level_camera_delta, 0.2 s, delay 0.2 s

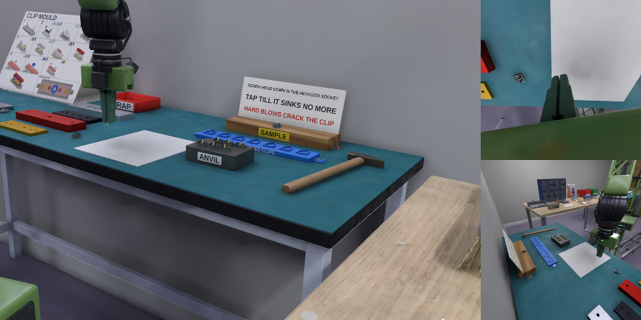R -296 294 1175, 0 100 0, 96 0 -28, 1. Camera 338, 1 30 95, 100 -5 0

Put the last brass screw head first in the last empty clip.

R432514529500531500499
